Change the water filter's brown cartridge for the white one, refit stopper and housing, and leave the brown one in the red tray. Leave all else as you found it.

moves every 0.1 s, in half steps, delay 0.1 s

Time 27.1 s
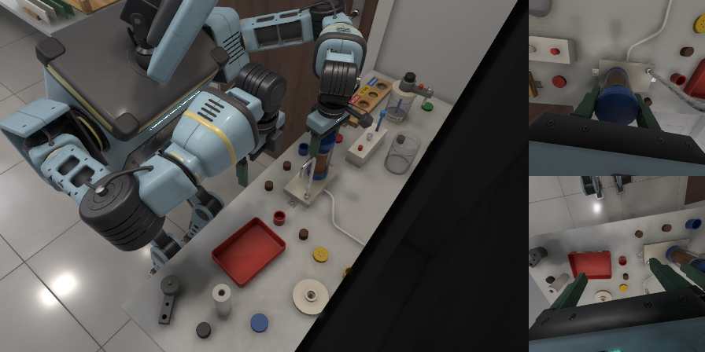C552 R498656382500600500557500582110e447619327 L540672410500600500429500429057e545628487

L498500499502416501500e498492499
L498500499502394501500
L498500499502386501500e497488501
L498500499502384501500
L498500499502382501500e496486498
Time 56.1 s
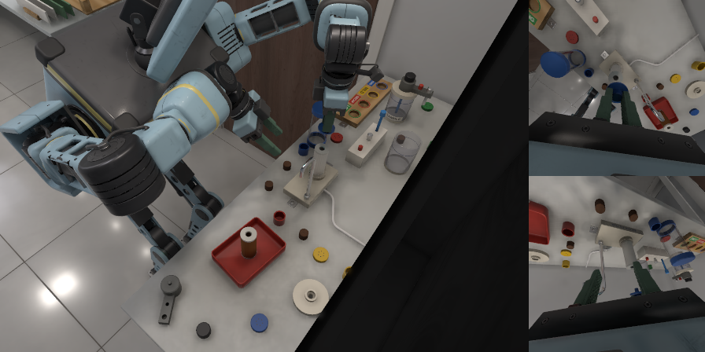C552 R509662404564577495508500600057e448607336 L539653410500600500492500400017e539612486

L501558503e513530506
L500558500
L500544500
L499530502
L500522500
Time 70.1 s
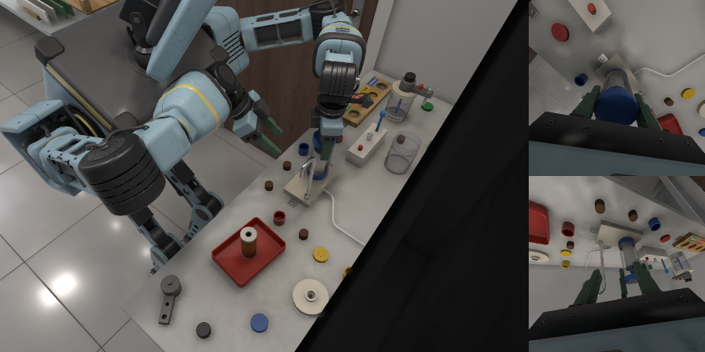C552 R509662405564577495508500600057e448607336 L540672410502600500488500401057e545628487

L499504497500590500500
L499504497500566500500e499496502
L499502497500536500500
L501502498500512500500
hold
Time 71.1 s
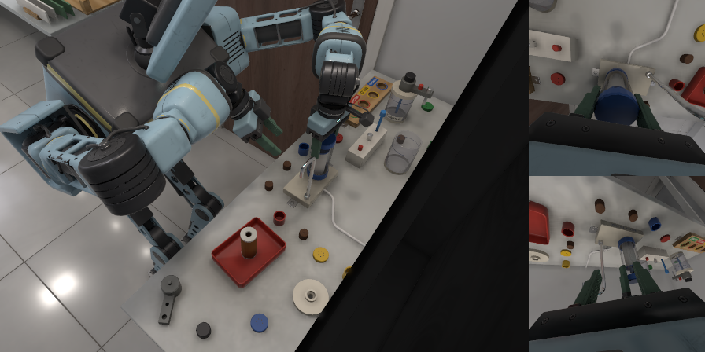C552 R509662405564577495508500600057e448607336 L540672410501600500433501426057e545628487

L501500498500500500512
hold
L500500500
hold
L500500500500492500500
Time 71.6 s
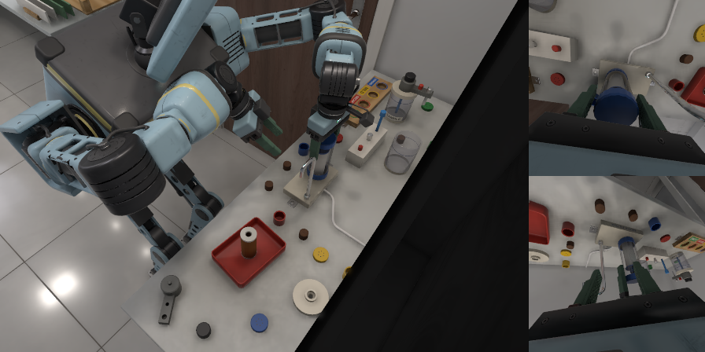C552 R509662405564577495508500600057e448607336 L540672410501600500433501426069e545628487

L500502500500470500500
L500502500500442500500
L500502500502412501500e498492499
L499500502502392501500
L497500501502386501500e497490501
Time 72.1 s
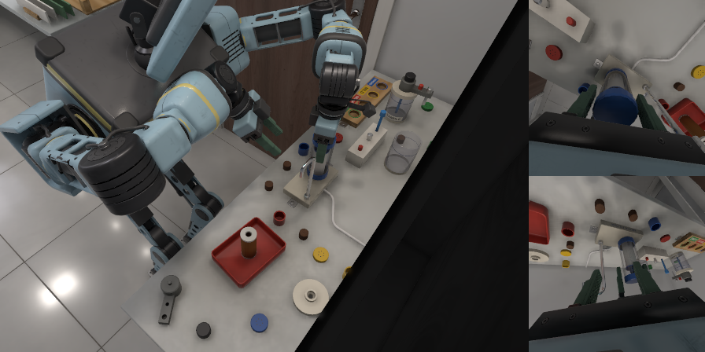C552 R509662405564577495508500600057e448607336 L540673410501600500479501402069e544626487

L498500499500384500500
L500500500500384500500e497490501
L500498500500384500500
L500500500502384501500
L500500500500384500500e496486500
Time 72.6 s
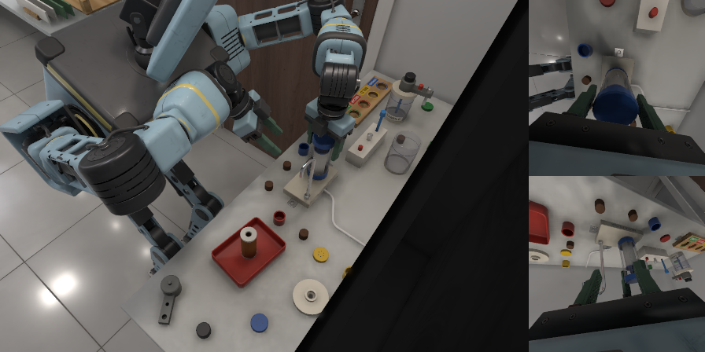C552 R509662405564577495508500600057e448607336 L540673410501600501577500436069e543623487

L499500502500384500500
L499498502500384500500e496490503
L498498499500384500500
L498500499500382500500
L500500500502382501500e494482499
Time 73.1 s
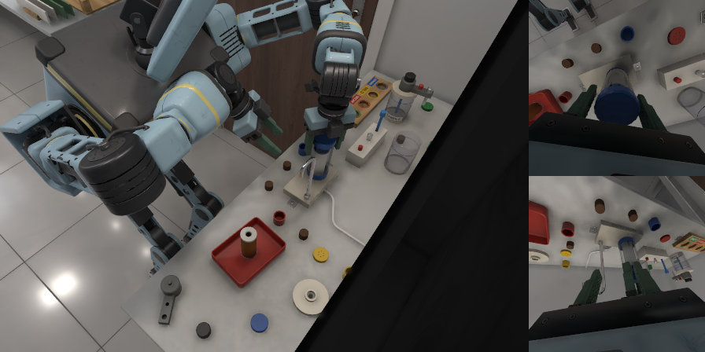C552 R509662405564577495508500600057e448607336 L540672410500600501592500539069e542618487

L500500500502384501500
L500500500500384500500
L500498500500386500500e492482503
L500498500500386500500
L499500502502384501500e492482498
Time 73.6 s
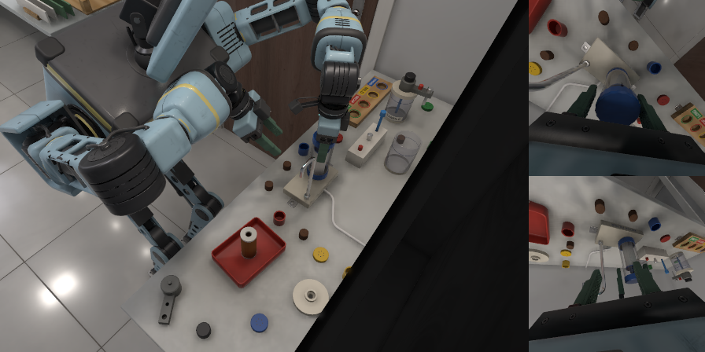C552 R509662405564577495508500600057e448607336 L540672410499600500507500600069e540613487

L500500500503384499500
L500500500501394498500
L500500500500416500500e493486501
L497500501500444500500
L500500500500472500500
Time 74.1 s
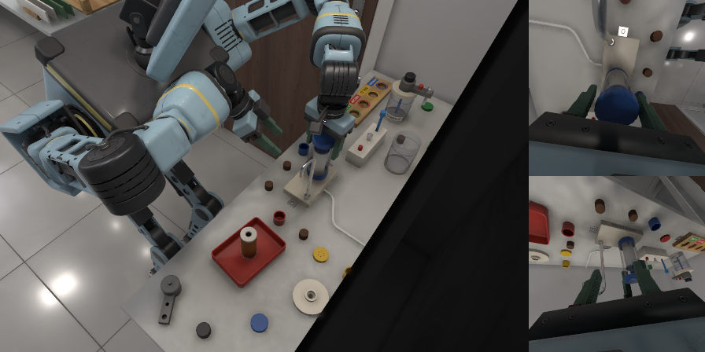C552 R509662405564577495508500600057e448607336 L540672410500600500424500565069e537607487

L500500500500492500460
L500500500500500500460
L500500500500502500460
L500500500500502500490
L500500500500510500490
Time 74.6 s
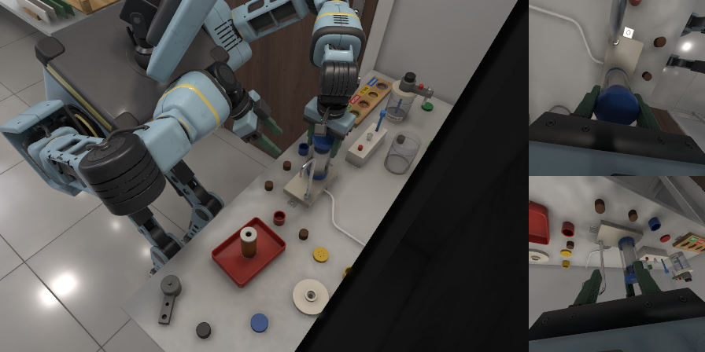C552 R509662405564577495508500600057e448607336 L540672410500600500420500560057e537607487

L500500500500530500490
L500500500500558500500
L500500500500588500500e512522503
L500500500498604499500
L500500500498612499500
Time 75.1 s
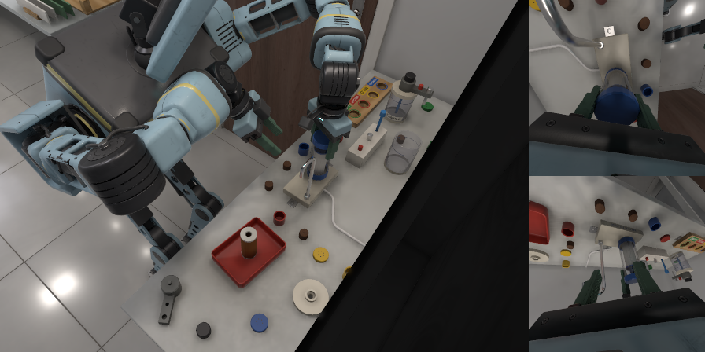C552 R509662405564577495508500600057e448607336 L540672411500600501460499592057e538609487

L501500498497614501500e510522502
L501500498497614501500
L501500498497614501500e510524502
L499500497497614501500
L499500497496612503500
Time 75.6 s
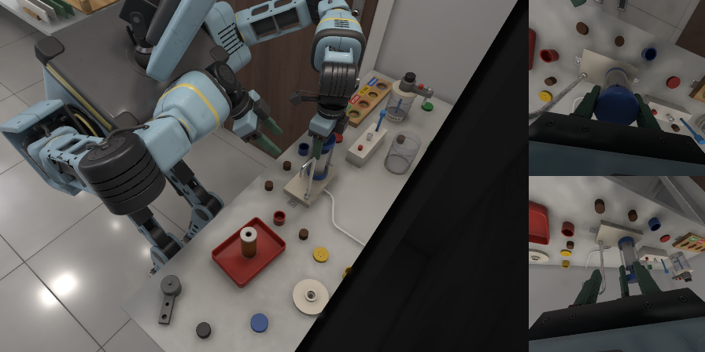C552 R509662405564577495508500600057e448607336 L540673411501600501562499579057e541615487

L499500497496612503500e508522502
L499500497496614503500
L499500497498614504500
L499500497498614504500e506520501
L497500496498612504500
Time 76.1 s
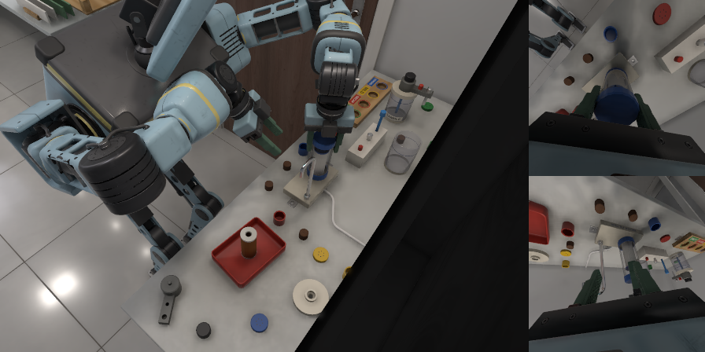C552 R509662405564577495508500600057e448607336 L540673411501600501599499484057e542619487

L497500496498614504500e506520496
L497500496501614503500
L496500498501614503500e505518498
L496500498501614503500
L496500498501614503500e504516495
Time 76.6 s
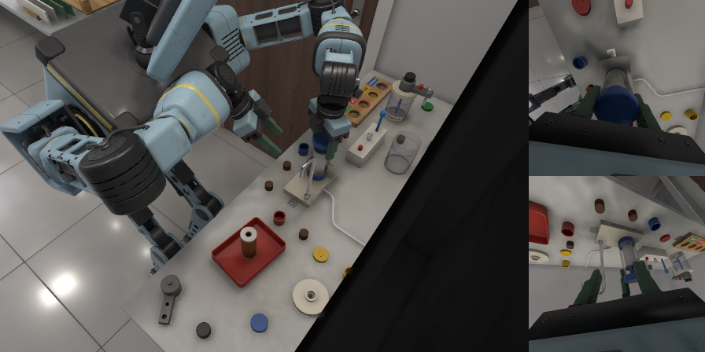C552 R510662405564577495508500600057e448607336 L540673411501600500533499406057e544624487

L498500499502614501500
L498500499500604500500
L498500499500584500500e503512495
L498500499500556500500
L498498499500526500500
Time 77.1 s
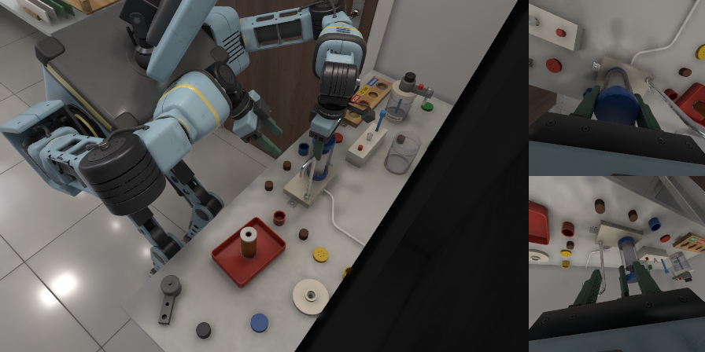C552 R509662405564577495508500600057e448607336 L540673410500600500445500416057e544627487

hold
hold
L498498499500500500512
hold
hold
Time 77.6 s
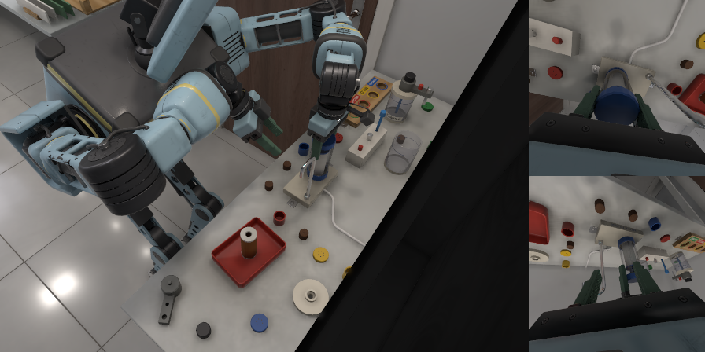C552 R509662405564577495508500600057e448607336 L540673410500600500440500420065e545628487

hold
hold
L500502500500482500500
L500502500502456501500
L499500502502426501500e498492504
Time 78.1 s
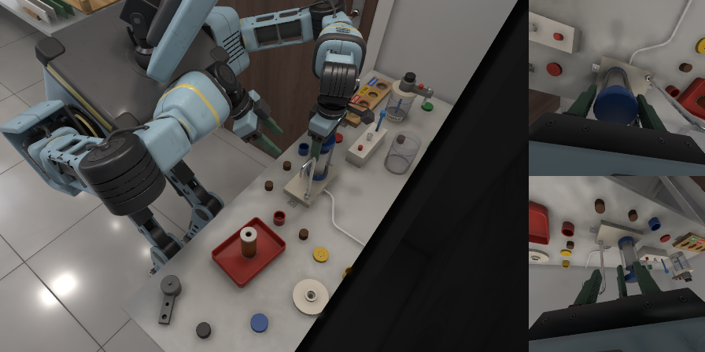C552 R509662405564577495508500600057e448607336 L540673410500600500448500415069e544627487

L500500500500402500500
L500500500500390500500e497490501
L500500500502386501500
L500500500502386501500e497490501
L500498500500388500500
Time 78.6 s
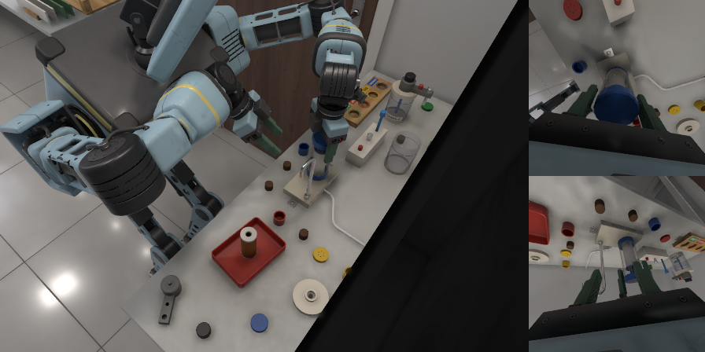C552 R509662405564577495508500600057e448607336 L540673410500600500540500408069e544624487

L500500500500388500500
L500500500502386501500e496486500
L500500500502386501500
L500500500502388501500e496486500
L500500500500386500500
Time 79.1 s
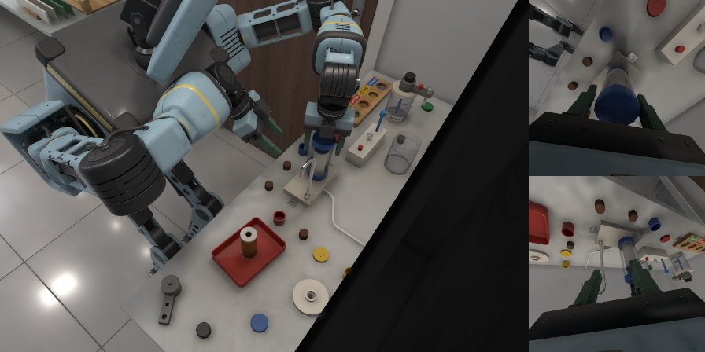C552 R509662405564577495508500600057e448607336 L540673410500600500600500491069e542620487

L500500500501386498500e496486500
L500500500502386501500
L500500500502388501500
L500500500500388500500e494484499
L500500500500386500500
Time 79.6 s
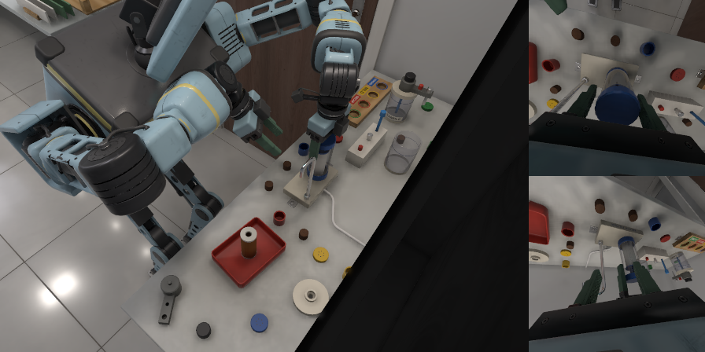C552 R509662405564577495508500600057e448607336 L540673410500600500555500583069e541616487

L499500502502386501500
L500500500502386501500e492482498
L500500500500388500500
L500500500500388500500
L500498500500404500500e492484498
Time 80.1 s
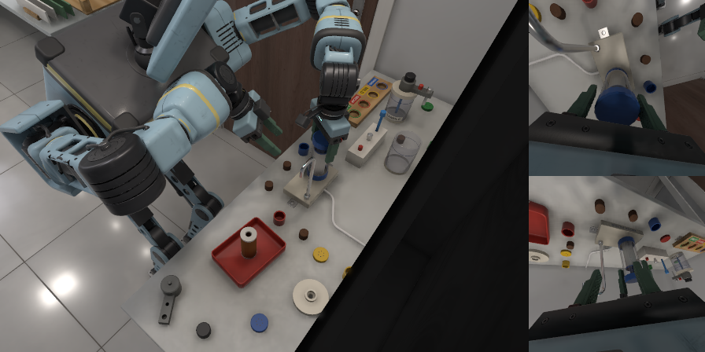C552 R509662405564577495508500600057e448607336 L540673410500600500454500589069e539611487

L500500500500428500500
L500500500500460500500
L500500500500486500460
L500500500500498500460
L500500500500502500460
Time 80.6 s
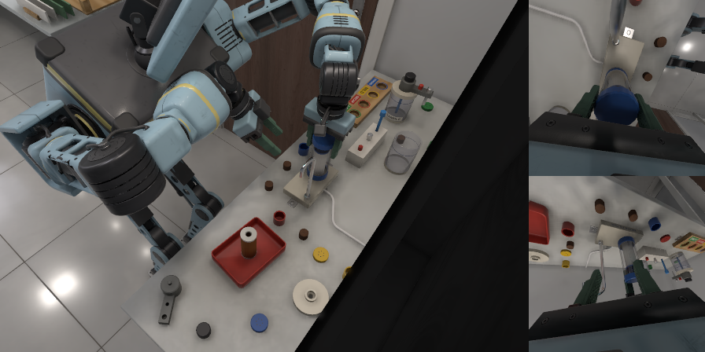C552 R509662405564577495508500600057e448607336 L540673410500600500420500559058e537607487

L500500500500502500490
L500500500500502500490
L500500500500518500490
L500500500500544500500
L500500500500574500500
